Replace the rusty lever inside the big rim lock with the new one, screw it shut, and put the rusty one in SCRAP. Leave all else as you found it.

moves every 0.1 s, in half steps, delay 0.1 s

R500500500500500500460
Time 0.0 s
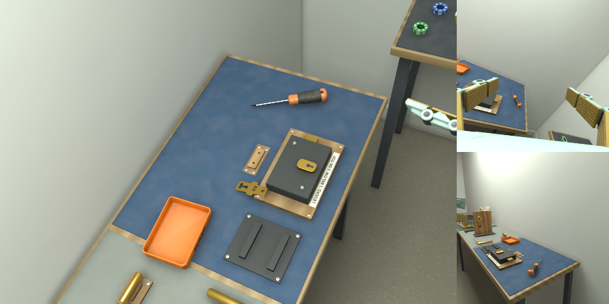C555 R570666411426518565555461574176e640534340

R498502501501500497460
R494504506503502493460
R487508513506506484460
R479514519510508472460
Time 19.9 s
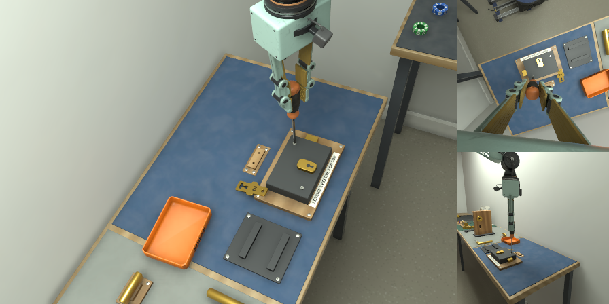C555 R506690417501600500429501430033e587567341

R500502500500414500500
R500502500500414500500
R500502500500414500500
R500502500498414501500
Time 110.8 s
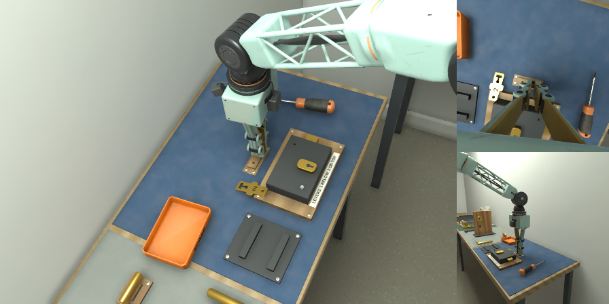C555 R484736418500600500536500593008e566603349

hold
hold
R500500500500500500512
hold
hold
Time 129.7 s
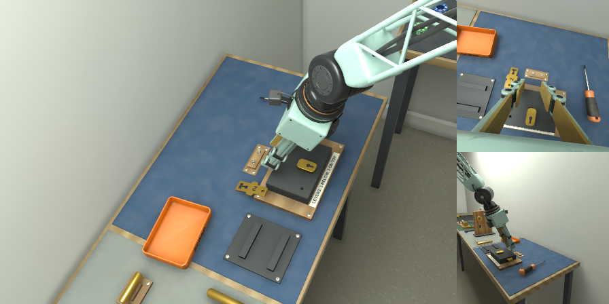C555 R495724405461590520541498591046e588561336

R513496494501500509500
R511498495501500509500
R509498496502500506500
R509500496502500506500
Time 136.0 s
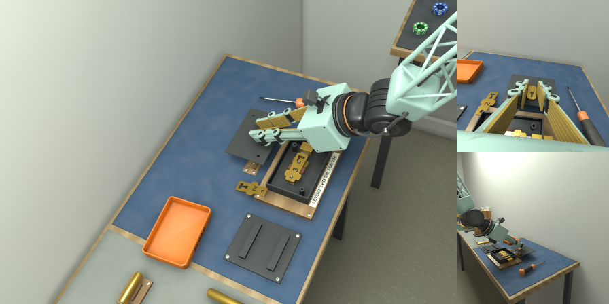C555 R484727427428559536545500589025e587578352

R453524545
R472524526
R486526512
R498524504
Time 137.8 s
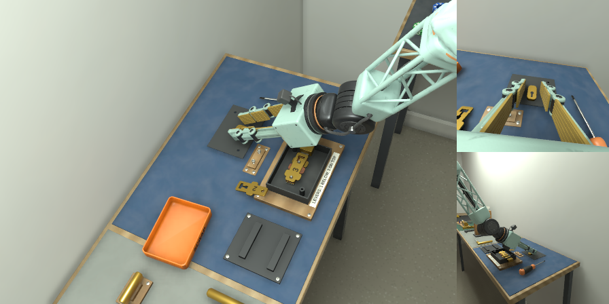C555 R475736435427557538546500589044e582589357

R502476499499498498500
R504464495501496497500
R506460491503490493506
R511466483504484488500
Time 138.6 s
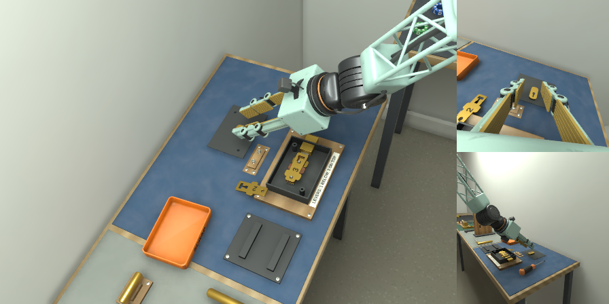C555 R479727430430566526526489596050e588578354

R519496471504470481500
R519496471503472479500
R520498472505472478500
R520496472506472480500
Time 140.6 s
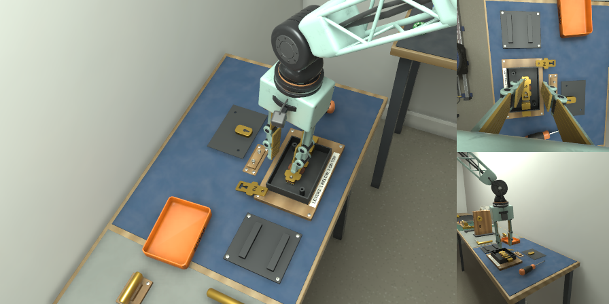C555 R501721399491600498417494556050e582569338

R515518478505478482500
R509528485501486487500
R503526491500494493500
R501518497501498497500
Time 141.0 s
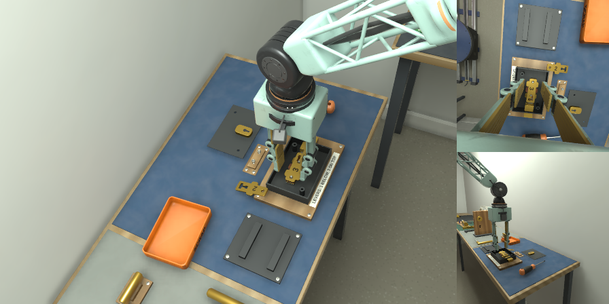C555 R503725396500600500411500546050e578571336

hold
hold
hold
hold
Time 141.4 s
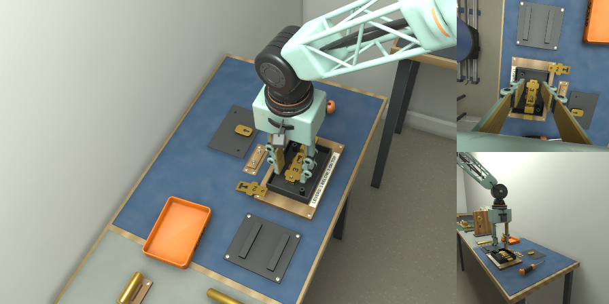C555 R503726396500600500411500546050e577572336

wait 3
R500506500
R501512502
R501520502
R500522500
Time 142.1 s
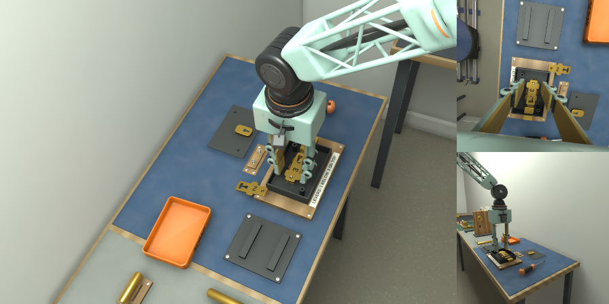C555 R503728396500600500411500546050e577573337

R500518500
R500510500
hold
R500500500500500500460
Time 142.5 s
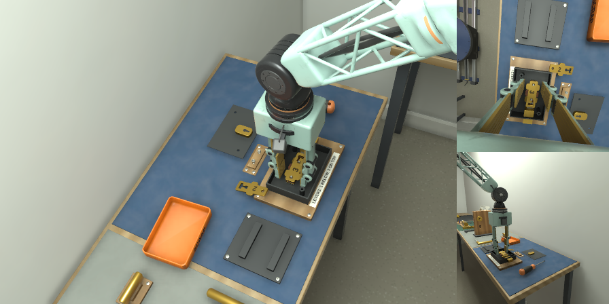C555 R503731396500600500411500546050e576574337

R500500500500500500460
R500500500500500500460
hold
R500500500500500500460
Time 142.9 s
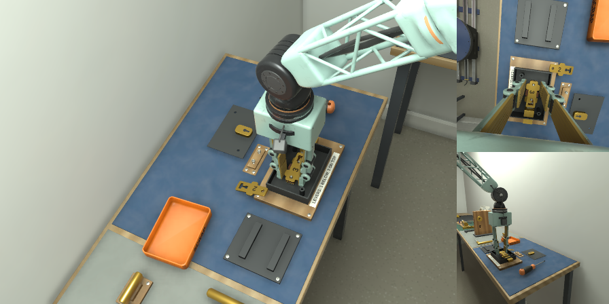C555 R503731396500600500411500546038e576575337

hold
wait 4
R500496500
R500490500
R500478500
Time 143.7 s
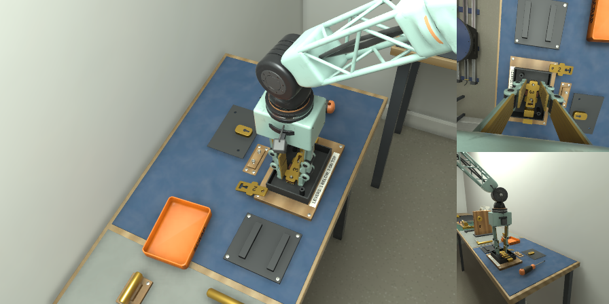C555 R503731396500600500411500546038e576574337

R500468500
R500462500
R504466502
R517476515
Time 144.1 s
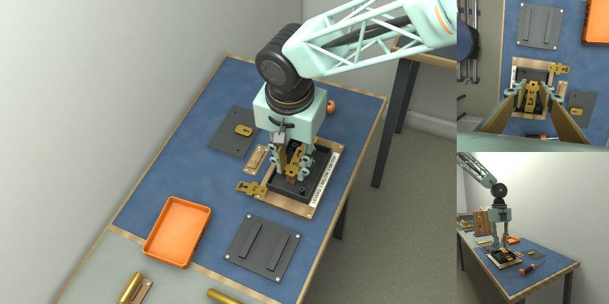C555 R503724396500600500411500546038e578570336

R534486530
R555500550
R572514565
R582522573
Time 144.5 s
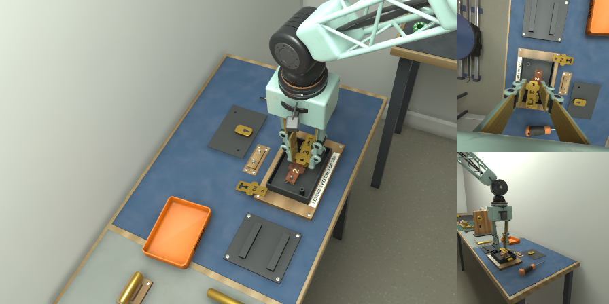C555 R514723405500600500411500546038e585569341

R586524575
R583522575
R581524571
R568524560
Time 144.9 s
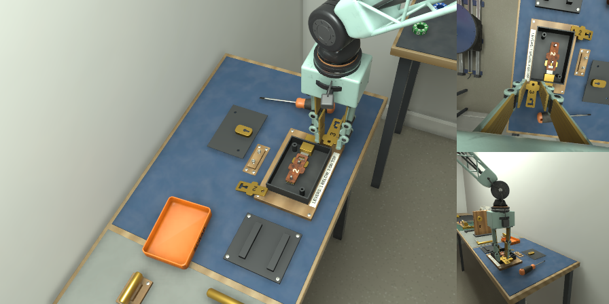C555 R531728420499600499411500546038e594571352

R551526545
R528530525
R511534509
R501532502
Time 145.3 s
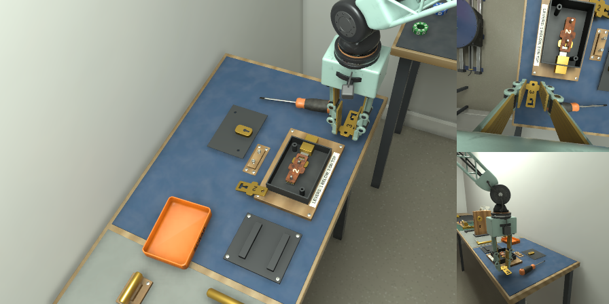C555 R538734426500600499411500546038e596574357

R499528498
R499520498
R500514500
hold
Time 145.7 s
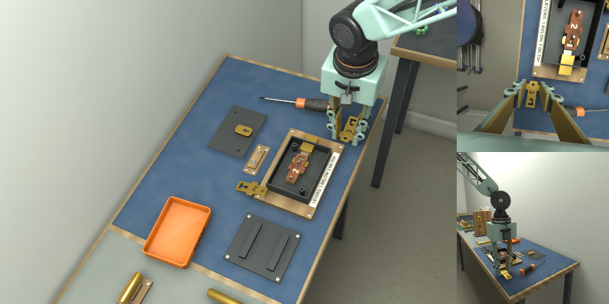C555 R538739426500600500411500546038e595576358

R500502500
hold
hold
R500500500500500500511
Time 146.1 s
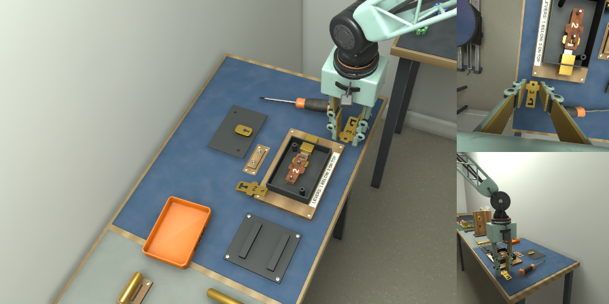C555 R538739426500600500411500546038e595576358

hold
hold
hold
hold
hold
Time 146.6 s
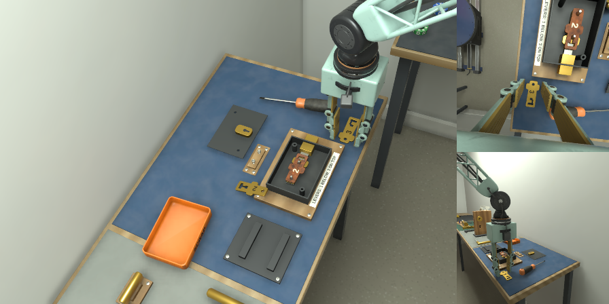C555 R538739426500600500411500546049e595576358

hold
R500492500
R499482498
R499464498
R495452496
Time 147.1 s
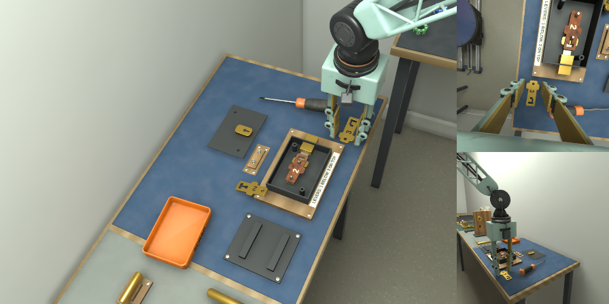C555 R538736426500600500411500546049e596574357

R481448486
R464458471
R440478453
R423488438
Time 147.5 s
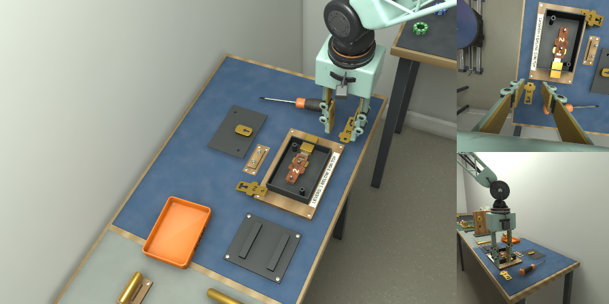C555 R531727421500600500411500546049e594570351

R414496427
R413500426
R417500432
R424500440
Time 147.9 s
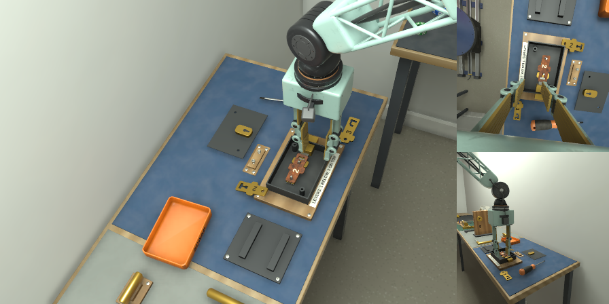C555 R513727406501600501411500546049e583571342

R447500456
R467502472
R485502488
hold
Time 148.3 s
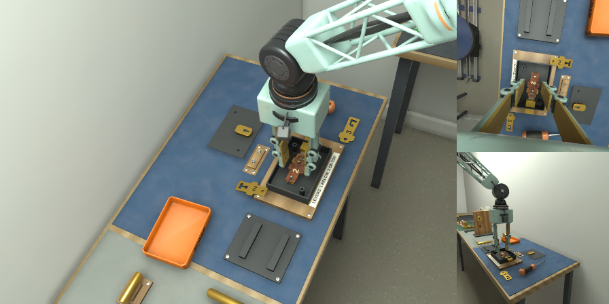C555 R505727400501600501411501546049e578573338

hold
hold
hold
hold
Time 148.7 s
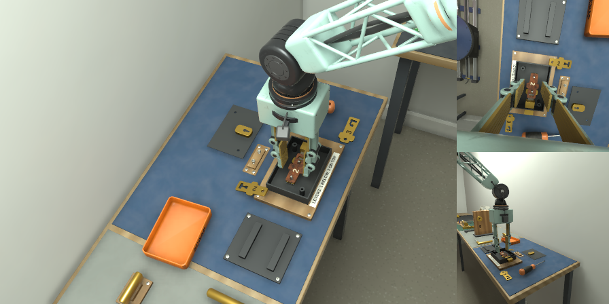C555 R505727400500600500411500546049e579573339

hold
R500506500
R500514500
R500524500
R500526500
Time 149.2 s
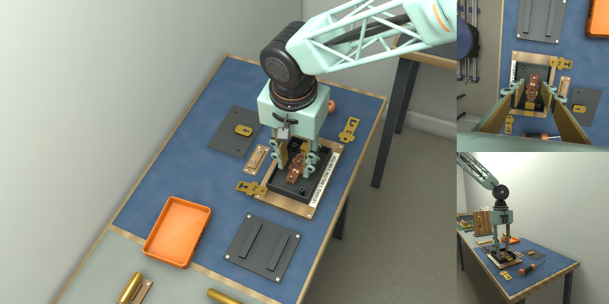C555 R505729400500600500411500546049e578574339

R500520500
R500512500
hold
R500502500
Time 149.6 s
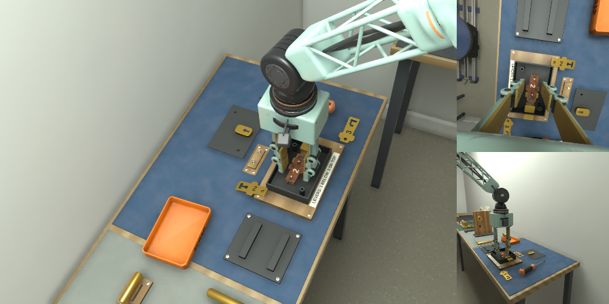C555 R505732400500600500411500546049e577576340

hold
R500500500500500500460
R500500500500500500460
R500500500500500500460
R500500500500500500461
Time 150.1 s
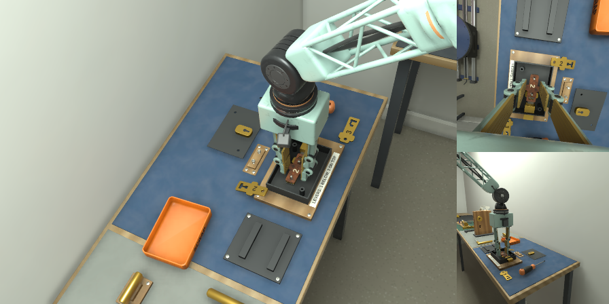C555 R505732400500600500411500546039e577576340

hold
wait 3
R500496500
R500490500
R500480500
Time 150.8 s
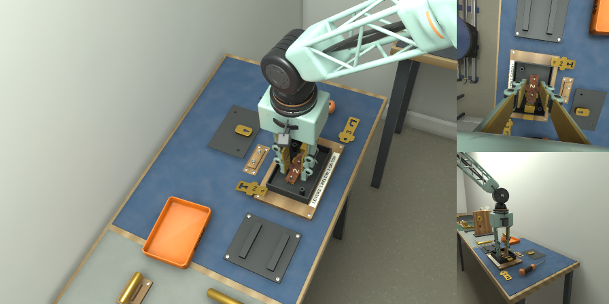C555 R505732400500600500411500546038e577575340

R500472500
R500466500
R497464499500502500500
R486472500499508498500
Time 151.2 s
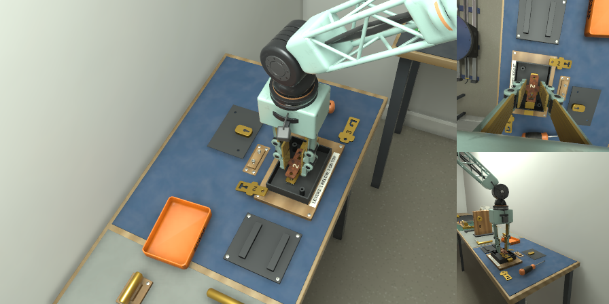C555 R505725400500600500411500546038e579572338

R471482503499514498500
R451500506499524498500
R436512508500532500500
R423520510501538502500
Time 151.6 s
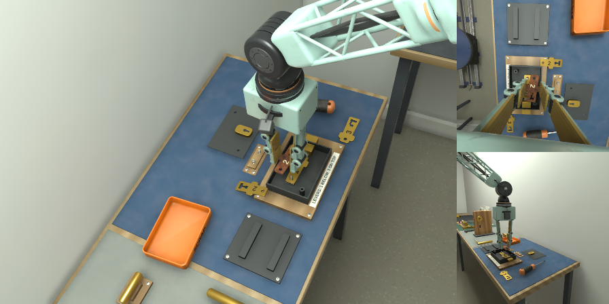C555 R496724401501600499420502560038e574578339

R418522511502540503500
R417522509502540503500
R417524509502540503500
R418524511502540503500
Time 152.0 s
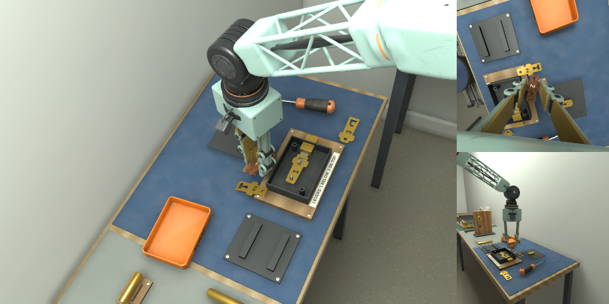C555 R479728403502600499440502580038e564594340

R418524511502540503500
R418524511502540503500
R418526511502540503500
R421526511502538503500
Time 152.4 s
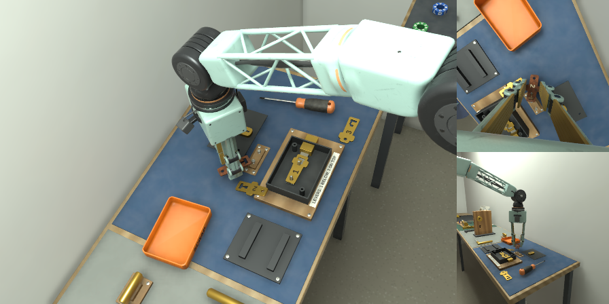C555 R463733405502600499466502594038e555615341

R428526511502534503500
R445524507502526503500
R462526504502518503500
R481518503502510503500
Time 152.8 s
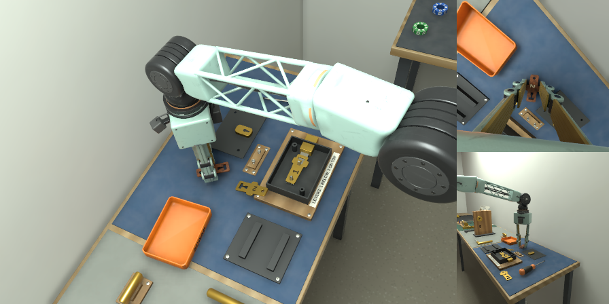C555 R452737406501600499485501599038e548638342

R491514504
hold
hold
hold
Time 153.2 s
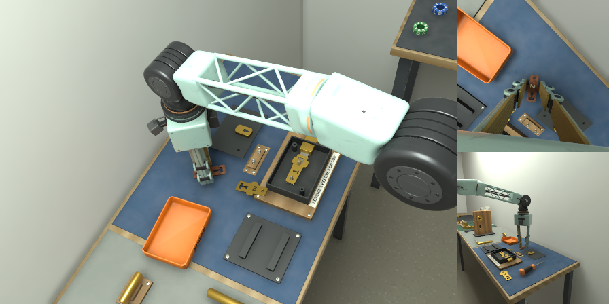C555 R450739407500600500487500599038e548640342

R500502500500500500511
hold
hold
hold
hold
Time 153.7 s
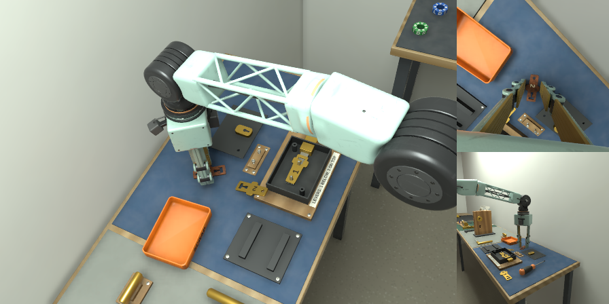C555 R450739407500600500487500599049e548640342

R500496500
R500492500
R500488500
R500488500500496500500
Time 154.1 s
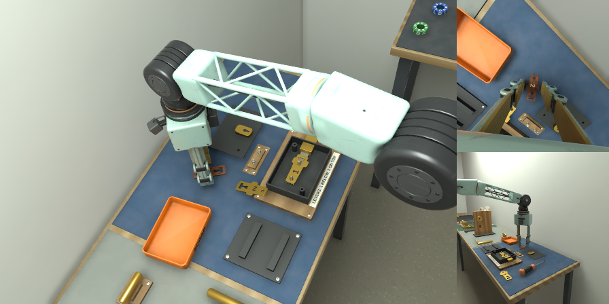C555 R450738407500600500487500599050e548639342

R500492500500470500500
R500498500500440500500
R500500500500422500500
R500500500500418500500
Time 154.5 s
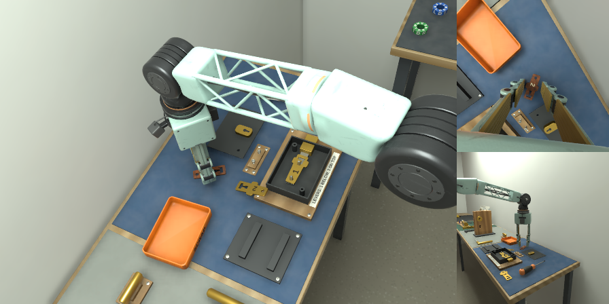C555 R450737407500600500453500588050e548638342

R500500500500418500500
R500500500500418500500
R500502500500418500500
R500500500500418500500
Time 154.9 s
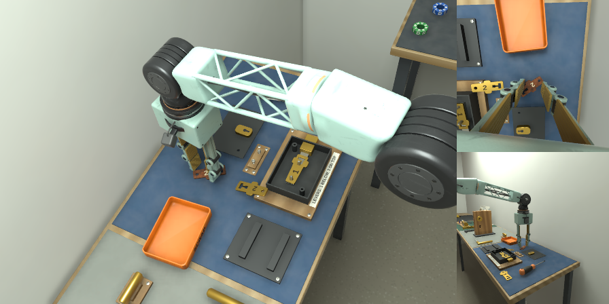C555 R450737407500600500411500546050e548638342

R500500500500418500500
R502500499500422500500
R505500497499444498500
R509496496499470498500
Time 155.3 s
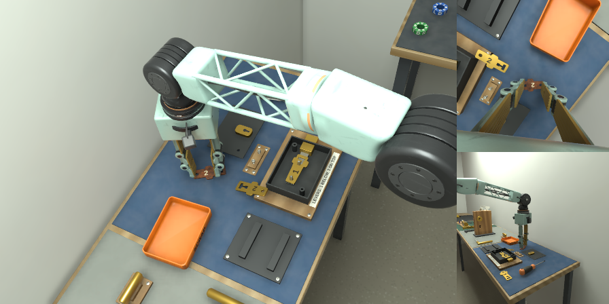C555 R451737407500600500400500496050e548638342

R516496492496478498500
R527492487493472497500
R534492482491466494500
R538490482491464494500
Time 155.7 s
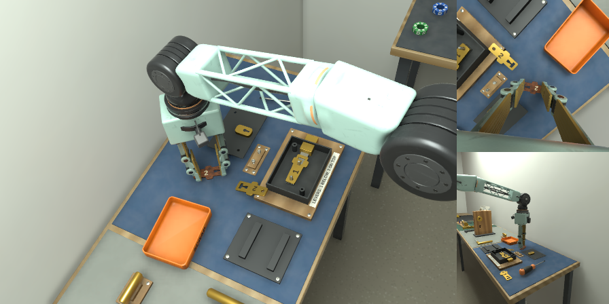C555 R456736404502600496403502476050e550632342

R537492480491462494500
R538490482491460494500
R537492480490460492500
R537492480492462491500
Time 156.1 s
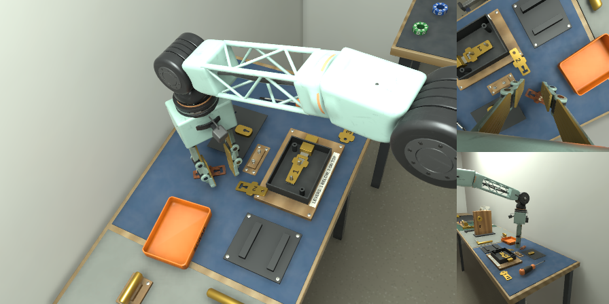C555 R463734400508599492414503450050e552624342

R537490480492462491500
R537492480490460492500
R537494483490460492500
R537490483491462494500
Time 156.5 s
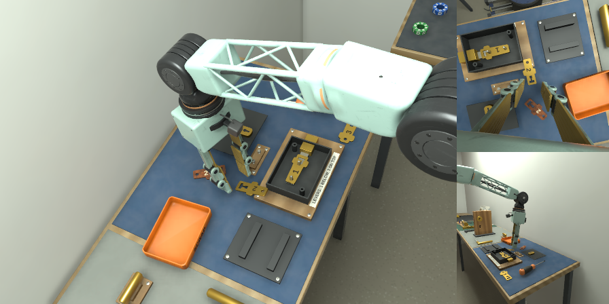C555 R471733396515598489432502427050e553619341

R536492481491464494500
R532492484493466493500
R524496489494474494500
R516496492497484495500
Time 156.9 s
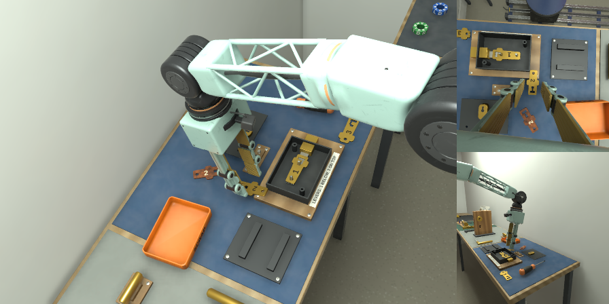C555 R477731393520597489451500413050e554614340

R509498496498492497500
hold
hold
hold
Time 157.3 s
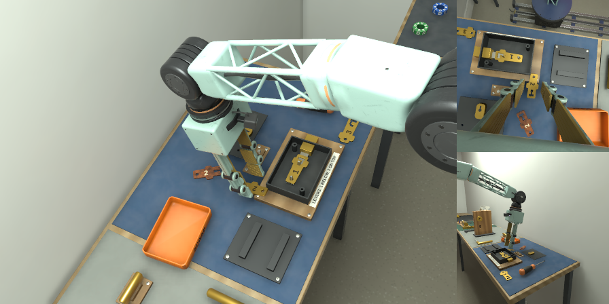C555 R478731393522597489454500411050e554614339

hold
hold
hold
R500506500
R503514501
